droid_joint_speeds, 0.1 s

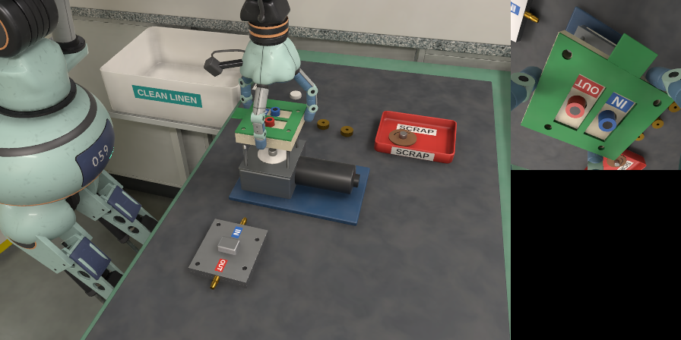R joints 5 19 106 1 46 -90, 451 -43 154, 1 -1 -100, 11 99 -1, 107, tips 0 -62 147, 53 30 147, -54 30 147. Torso joints 258. Base. Camera 595 -674 603, -21 73 -66, 97 23 -6

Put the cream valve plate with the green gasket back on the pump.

[-0.01, 0.01, 0.02, -0.01, -0.03, 0.02, 0.35, 0.000, 0.000, 0.000, 0.000, 0.000, 0.000, 0.000, 0.000, 0.000, 0.000, 0.000, 0.000, 0.00]
